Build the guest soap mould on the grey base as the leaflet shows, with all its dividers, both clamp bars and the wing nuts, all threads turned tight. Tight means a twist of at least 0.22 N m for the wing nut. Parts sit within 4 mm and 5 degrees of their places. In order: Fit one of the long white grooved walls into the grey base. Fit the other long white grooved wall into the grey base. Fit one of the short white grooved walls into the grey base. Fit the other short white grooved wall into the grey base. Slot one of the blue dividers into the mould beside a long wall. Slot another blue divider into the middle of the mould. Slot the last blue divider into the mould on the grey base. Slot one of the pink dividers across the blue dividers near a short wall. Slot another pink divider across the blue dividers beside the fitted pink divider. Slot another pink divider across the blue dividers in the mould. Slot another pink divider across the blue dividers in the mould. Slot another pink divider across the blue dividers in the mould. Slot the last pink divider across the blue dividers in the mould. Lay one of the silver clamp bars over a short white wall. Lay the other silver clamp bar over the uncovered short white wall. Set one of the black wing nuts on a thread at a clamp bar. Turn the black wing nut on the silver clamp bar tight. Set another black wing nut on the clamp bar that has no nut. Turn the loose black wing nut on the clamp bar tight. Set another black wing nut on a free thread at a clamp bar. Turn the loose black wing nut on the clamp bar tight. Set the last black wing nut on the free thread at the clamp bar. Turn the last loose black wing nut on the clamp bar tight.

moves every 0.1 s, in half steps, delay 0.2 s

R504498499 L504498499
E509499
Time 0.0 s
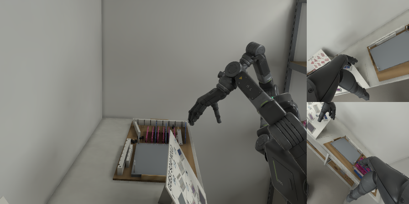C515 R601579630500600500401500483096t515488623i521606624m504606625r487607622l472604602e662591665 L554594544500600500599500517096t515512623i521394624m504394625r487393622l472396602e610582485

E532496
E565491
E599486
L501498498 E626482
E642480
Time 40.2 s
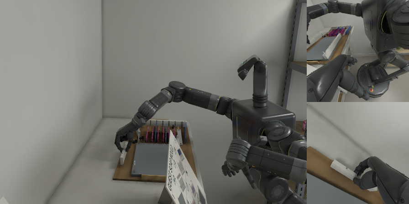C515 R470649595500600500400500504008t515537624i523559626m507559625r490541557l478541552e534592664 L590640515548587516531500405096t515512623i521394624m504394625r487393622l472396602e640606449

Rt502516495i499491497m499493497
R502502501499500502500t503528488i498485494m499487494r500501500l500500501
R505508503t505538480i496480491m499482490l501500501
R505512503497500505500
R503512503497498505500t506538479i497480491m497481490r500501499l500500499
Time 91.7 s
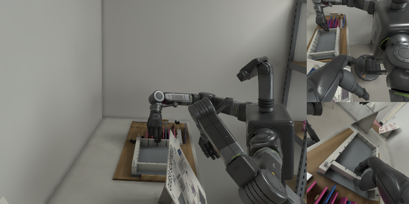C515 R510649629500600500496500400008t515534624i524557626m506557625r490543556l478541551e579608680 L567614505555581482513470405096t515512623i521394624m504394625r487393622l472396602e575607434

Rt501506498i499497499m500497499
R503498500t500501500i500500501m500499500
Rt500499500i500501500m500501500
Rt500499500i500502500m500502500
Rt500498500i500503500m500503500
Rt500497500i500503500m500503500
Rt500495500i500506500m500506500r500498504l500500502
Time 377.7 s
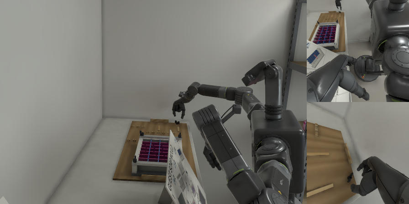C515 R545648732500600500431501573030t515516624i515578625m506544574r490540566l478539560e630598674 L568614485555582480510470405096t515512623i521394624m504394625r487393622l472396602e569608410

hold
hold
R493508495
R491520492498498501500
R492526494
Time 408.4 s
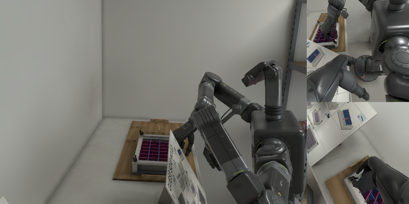C515 R535635555500600500412500452010t515529625i515565625m507544574r490540566l479539559e575576644 L568614484555581481510470405096t515512623i521394624m504394625r487393622l472396602e569608410

R500500500498408501500e477598517
R500500500498402501500e459622495
R501502504500396500500
R500500503500388500500
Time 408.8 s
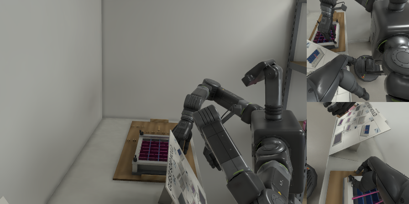C515 R535635555500600500461500408010t515529625i515565625m507544574r490540566l479539559e573594649 L568614484555582481510470405096t515512623i521394624m504394625r487393622l472396602e569608410

R501498502500384500500
R503498500500384500500
R503498500500384500500e448512413
R503500500501384502500
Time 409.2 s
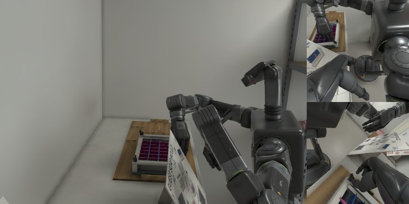C515 R535635556500600500524500403010t515529625i515565625m507544574r490540566l479539559e565604642 L568614484555581480510470405096t515512623i521394624m504394625r487393622l472396602e569608410

R503500500501384502500e462464409
R503498500501384502500e474426410
R503496503503384503500e486398412
R503498503501384502500e495406413
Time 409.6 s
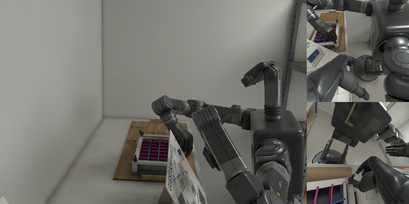C515 R535635555501600499586499449010t515529625i515565625m507544574r490540566l479539559e555604625 L568614484555581480510470405096t515512623i521394624m504394625r487393622l472396602e569608410

R501500502501388502500e504416421
R500510503500420500500
R501520502501462502500
R501528504
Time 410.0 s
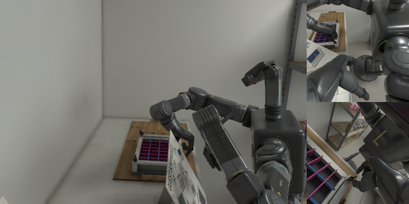C515 R535635555500600499597500524010t515529625i515565625m507544574r490540566l479539559e553586609 L568614484555581480510470405096t515512623i521394624m504394625r487393622l472396602e569608410

R503524503500500500500e499506498
R501514502500524500500e504494507
R503504500500552500500e507488520
R501498502500572500500
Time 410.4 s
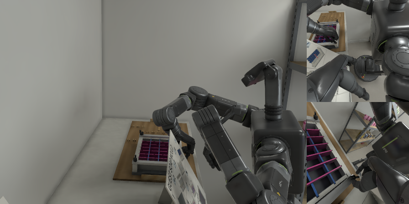C515 R535640556501600500592500539010t515529625i515565625m507544574r490540566l479539559e553586607 L568614484555581480510470405096t515512623i521394624m504394625r487393622l472396602e569608410

R503496503498576501500
R503498503498554501500
R501498502500526500500
hold
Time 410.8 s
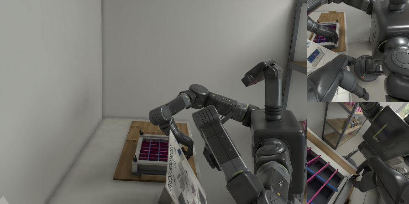C515 R535640555500600500600500500010t515529625i515565625m507544574r490540566l479539559e555585613 L568614484555581481510470405096t515512623i521394624m504394625r487393622l472396602e569608410

hold
hold
hold
hold
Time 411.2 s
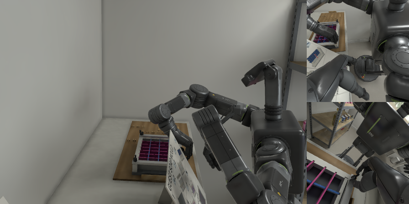C515 R535640555500600500599500489011t515529625i515565625m507544574r490540566l479539559e555586615 L568614484555581481510470405096t515512623i521394624m504394625r487393622l472396602e569608410

Re495522504
Re491546508
Re489562509
Re490562503
Re492560499
